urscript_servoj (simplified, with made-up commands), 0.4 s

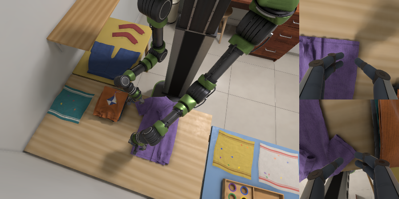R joints 23 -15 120 45 -112 88, 351 -249 91, 1 5 -100, -11 -99 -5, 26, tips 0 -22 146, 12 21 146, -12 21 147. L joints -30 34 58 32 -64 109, 634 -146 95, 20 -1 -98, 0 -100 1, 25, tips 0 22 146, 12 -21 147, -12 -21 147. Torso joints 628. Base. Camera 727 -52 1081, -39 -11 -91, -30 95 1
right: servoj([0.3988, -0.2602, 2.0977, 0.7836, -1.9547, 1.5425])
right: rq_move(202)
right: set_thumb([0.000, -0.022, 0.146])
right: set_index([0.012, 0.021, 0.146])
right: set_middle([-0.012, 0.021, 0.147])
left: servoj([-0.5248, 0.5943, 1.0087, 0.5666, -1.1150, 1.8998])
left: rq_move(204)
left: set_thumb([0.000, 0.022, 0.146])
left: set_index([0.012, -0.021, 0.147])
left: set_middle([-0.012, -0.021, 0.147])
set_torso([0.628])
set_base([0.000, 0.000, 0.0000])

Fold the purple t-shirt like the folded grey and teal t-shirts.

right: servoj([0.4120, -0.2862, 2.1106, 0.7802, -1.9533, 1.5328])
right: set_thumb([0.000, -0.022, 0.145])
right: set_index([0.012, 0.021, 0.147])
left: servoj([-0.5448, 0.6341, 0.9352, 0.5583, -1.0721, 1.8947])
left: rq_move(203)
set_base([0.000, 0.000, 0.0002])
